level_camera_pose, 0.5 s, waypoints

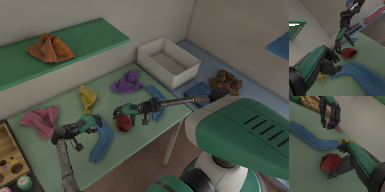R -26 959 715, -24 97 5, -95 -24 22, 96, tips 15 -9 124, 21 103 125, 4 102 125, -13 103 121, -28 101 104. L -155 922 635, 34 86 37, -56 51 -65, 14, tips 15 -32 124, 21 -61 125, 4 -62 125, -13 -62 122, -28 -64 109. Base. Camera 1015, 6 72 69, 100 -9 0
R493740429476597505405476522096t500500500i500500500m500500500r500500500l500500500 L461730409534586537444551435014t500500500i500500500m500500500r500500500l500500500 B500500500

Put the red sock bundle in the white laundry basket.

R494747429477597504405477522096t500501500i500499500l500499500 Li500501500r500501500l500501500
